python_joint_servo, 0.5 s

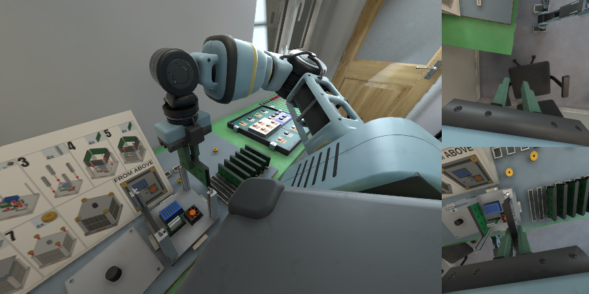R joints -32 122 82 124 113 -96 -104, 394 -253 1016, -5 1 -100, -18 -98 0, 11. L joints 149 79 -83 122 116 -116 126, 346 381 1083, 0 0 -100, -97 25 0, 26. Torso joints 365. Base. Head -55 38. Camera 178 -71 1278, 45 -65 -62, -82 -57 0
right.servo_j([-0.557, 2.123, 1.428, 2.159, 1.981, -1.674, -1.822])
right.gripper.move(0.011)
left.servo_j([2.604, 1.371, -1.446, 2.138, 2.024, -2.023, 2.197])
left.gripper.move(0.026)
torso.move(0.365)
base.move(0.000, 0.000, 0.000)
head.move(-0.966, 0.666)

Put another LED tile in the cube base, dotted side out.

right.servo_j([-0.578, 2.119, 1.405, 2.169, 1.948, -1.645, -1.825])
right.gripper.move(0.000)
